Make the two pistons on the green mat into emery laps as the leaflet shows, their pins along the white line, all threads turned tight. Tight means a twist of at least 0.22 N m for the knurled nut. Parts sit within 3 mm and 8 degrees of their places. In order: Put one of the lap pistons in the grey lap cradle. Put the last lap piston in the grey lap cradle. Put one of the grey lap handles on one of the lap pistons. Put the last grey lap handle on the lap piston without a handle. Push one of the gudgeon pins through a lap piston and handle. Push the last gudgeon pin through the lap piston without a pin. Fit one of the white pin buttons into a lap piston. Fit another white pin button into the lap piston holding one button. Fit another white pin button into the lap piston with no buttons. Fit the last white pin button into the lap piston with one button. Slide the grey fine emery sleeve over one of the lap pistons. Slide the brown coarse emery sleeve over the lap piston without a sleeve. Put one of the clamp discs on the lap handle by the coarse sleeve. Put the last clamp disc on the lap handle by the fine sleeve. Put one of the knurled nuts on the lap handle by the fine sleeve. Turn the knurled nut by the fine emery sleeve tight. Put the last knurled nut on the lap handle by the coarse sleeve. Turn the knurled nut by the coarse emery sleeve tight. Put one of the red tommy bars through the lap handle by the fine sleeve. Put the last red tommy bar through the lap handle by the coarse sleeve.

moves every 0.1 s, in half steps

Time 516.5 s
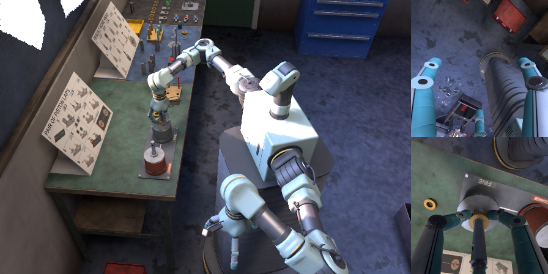C548 R453819568499600499470499405035t500474647i521512647m477513647e505752616 L526753379500600500413500549142t500582647i571459647m429459647e579723344

R502498500498602500500t500511496
R502498500498598500500i489494495m511492495
R502498500498568500500
Ri488495495
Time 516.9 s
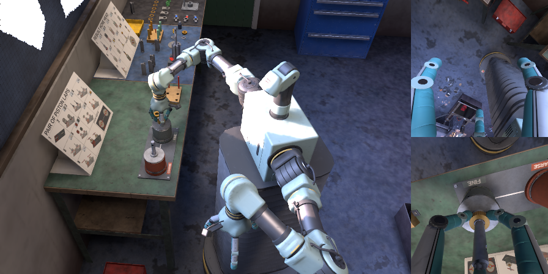C548 R453819568499600499423498436032t500477646i520511646m479514646e505752616 L525753379500600500413500549142t500582647i571459647m429459647e579723344

R502496500500514500500
hold
hold
hold
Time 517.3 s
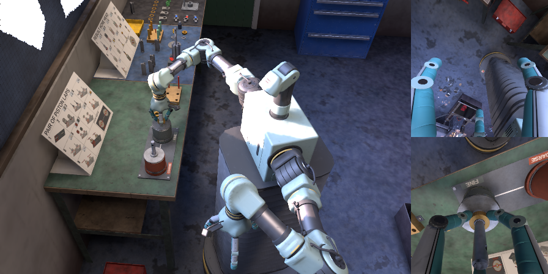C548 R453819568499600499419498441032t500477646i520511646m479513646e505752616 L525753379500600500413500549142t500582647i571459647m429459647e579723344

R502496500500512500500t500513495i483491492m516488492
R502498500500524500500t500516493i479489489m519486490
R502498500500534500500m519486489
R502496500500536500500
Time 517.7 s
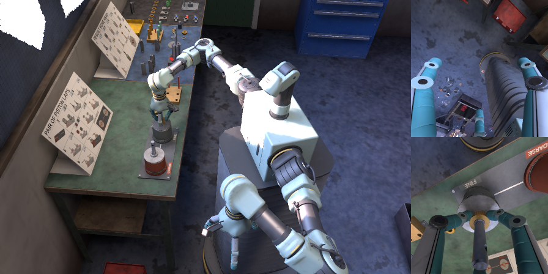C548 R453819568499600499412498452031t500477646i520511646m479513646e505752616 L525753379500600500413500549142t500582647i571459647m429459647e579723344

R502496500500538500500
R502496500500538500500
R502496500498538500500
R502496500498538500500
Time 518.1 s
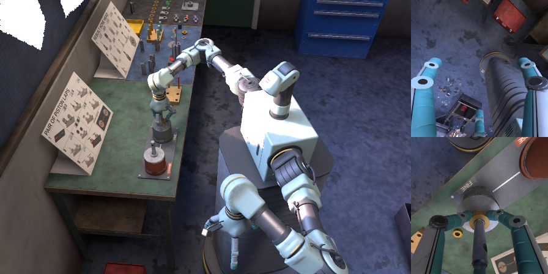C548 R453819568499600499404498471031t500477646i520511646m479513646e505752616 L525753379500600500413500549142t500582647i571459647m429459647e579723344

R504496501498538500500
R504498501500538500500
R502498500500538500500
R502496500500538500500t500518491i476489486m521484487
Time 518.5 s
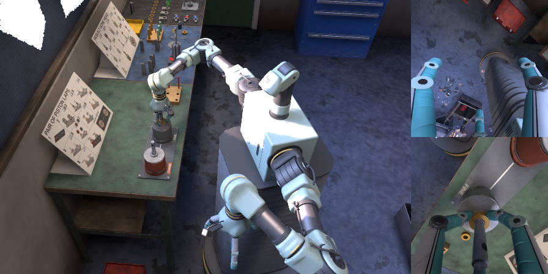C548 R453820568499600499400499493031t500477646i520511646m480513646e505751616 L525753379500600500413500549142t500582647i571459647m429459647e579723344

R502496500500538500500
R504496501500538500500t500518492
R502496500500538500500t500520490i474487484m524482485
R502496500498538500500t500522489i471486482m526481483
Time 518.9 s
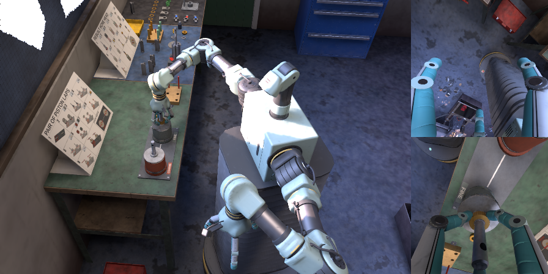C548 R453820568499600499401499514030t500477646i520511646m480513646e505751616 L525753379500600500413500549142t500582647i571459647m429459647e579724344

R502496500498538500500
R504496501498538500500
R504496501500534500500
R504496501500528500500
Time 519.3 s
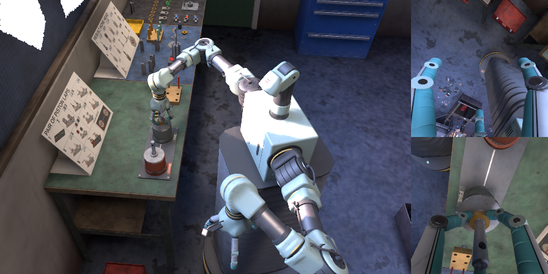C548 R453820568499600499406499534030t500477646i521510646m481514646e505751616 L525753379500600500413500549142t500582647i571459647m429459647e579724344

R502496498500520500500i469488482m524479483
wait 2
Ri468489482m523478484
hold
Ri468490481m522477483
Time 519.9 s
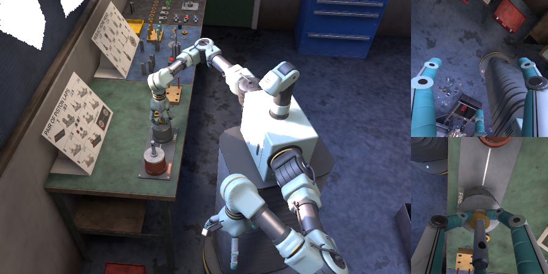C548 R453820568499600499408499540030t500477646i521510646m481514646e505751616 L525753380500600500413500549142t500582647i571459647m429459647e579724344

R504496501500508500500
R504496501500518500500
R504496501500528500500
R502496500500534500500
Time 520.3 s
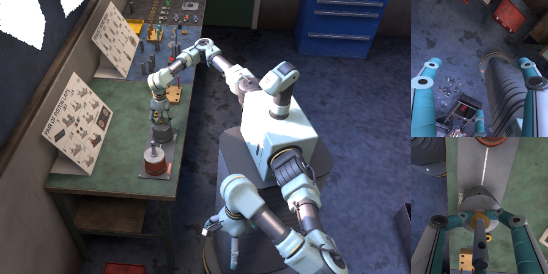C548 R453820568499600499410499544030t500477646i521510646m481514646e505751616 L525753379500600500413500549142t500582647i571459647m429459647e579724344

R502496500500534500500i467491481m522476483
R504496499498530500500
R504496499498524500500m521475483
hold
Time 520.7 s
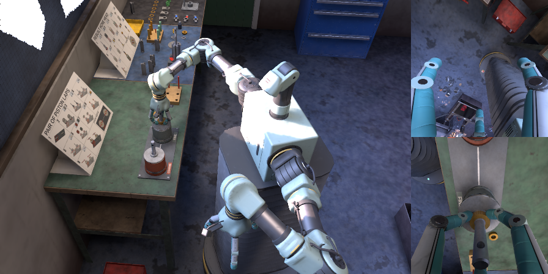C548 R453820568499600499419500559030t500477646i522509646m482515645e505751616 L525753379500600500413500549142t500582647i571459647m429459647e579724344

Ri466493481m520473483
hold
Ri465494481m519472483
hold
R502496500500506500500
